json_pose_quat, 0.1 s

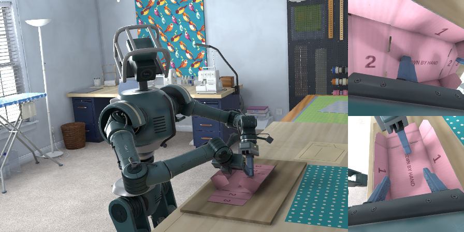R 445 -56 76, 2 75 -66, 100 -2 2, 79. L 463 61 28, 15 -39 -91, -1 -92 40, 0. Base. Camera 993 -1512 639, -47 86 -21, 88 47 -8
{"right": {"position": [0.445, -0.056, 0.076], "rotation": [0.284, -0.646, -0.642, -0.300], "gripper": 0.079}, "left": {"position": [0.463, 0.061, 0.028], "rotation": [0.203, 0.976, 0.011, 0.073], "gripper": 0.000}, "base": [0.000, 0.000, 0.000]}

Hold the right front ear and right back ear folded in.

{"right": {"position": [0.456, -0.052, 0.063], "rotation": [0.325, -0.630, -0.623, -0.330], "gripper": 0.101}, "left": {"position": [0.463, 0.061, 0.011], "rotation": [0.197, 0.978, 0.013, 0.068]}}
